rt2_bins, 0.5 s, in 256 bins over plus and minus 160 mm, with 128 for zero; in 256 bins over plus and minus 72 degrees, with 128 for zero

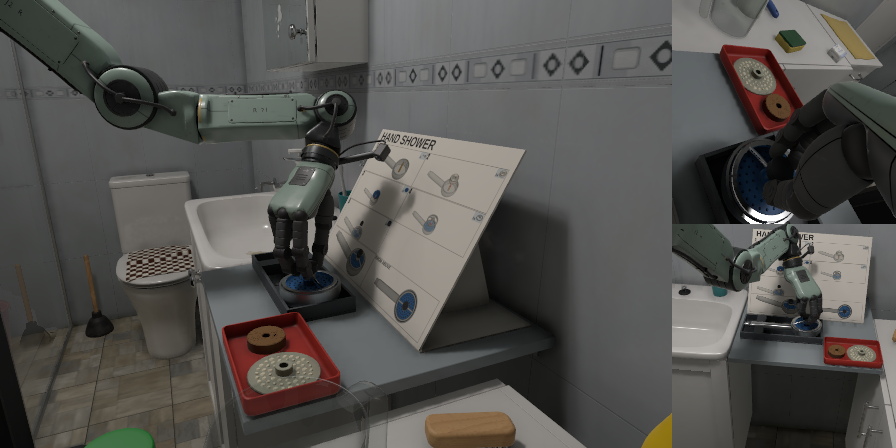R 663 15 74, 0 0 -100, -39 -92 0, 23, tips 20 34 149, 31 77 150, 8 76 149, -13 51 67. Base. Camera 826 -662 342, -16 95 -28, 99 16 -2

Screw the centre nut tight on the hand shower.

0 127 129 127 128 127 186 189 128 125 128 128 132 127 128 132 128 128 128 128 128 128 128
